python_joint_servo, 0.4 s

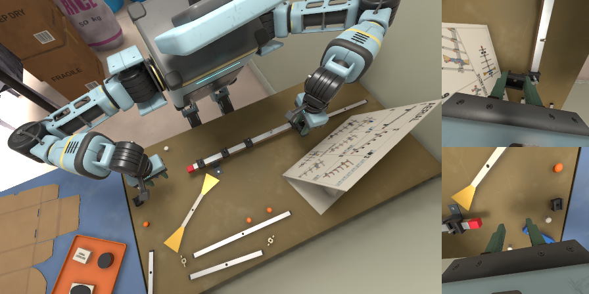R joints 137 85 -99 138 -83 94 -128, 335 -353 122, 0 1 -100, 1 -100 -1, 44. L joints 142 43 -103 118 -75 84 -32, 440 172 154, 1 0 -100, -97 25 -1, 34. Torso joints 362. Base. Camera 634 -199 779, -40 13 -91, 49 87 -9
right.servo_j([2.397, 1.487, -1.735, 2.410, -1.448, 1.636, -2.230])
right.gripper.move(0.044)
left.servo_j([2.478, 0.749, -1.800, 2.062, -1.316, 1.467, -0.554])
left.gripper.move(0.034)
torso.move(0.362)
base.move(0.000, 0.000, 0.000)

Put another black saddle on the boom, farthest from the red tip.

right.servo_j([2.423, 1.709, -1.822, 2.284, -1.559, 1.655, -2.613])
left.servo_j([2.534, 1.054, -1.861, 2.231, -1.352, 1.517, -0.586])
left.gripper.move(0.024)
torso.move(0.361)
